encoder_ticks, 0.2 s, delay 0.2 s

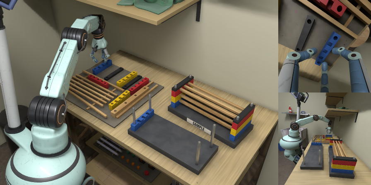R joints -32 53 46 -6 73 -58, 552 356 92, 0 -1 -100, -4 100 -1, 47, tips 0 -31 147, 27 16 146, -27 16 146. Torso joints 220. Base. Camera -426 -884 1033, 57 55 -61, 67 -74 -4
1680,2651,2567,1981,2883,1383,47,0,-31,147,27,16,146,-27,16,146,220,0,0,2048

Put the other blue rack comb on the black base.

1670,2709,2462,1982,2925,1387,46,0,-31,147,26,15,146,-27,16,146,220,0,0,2048
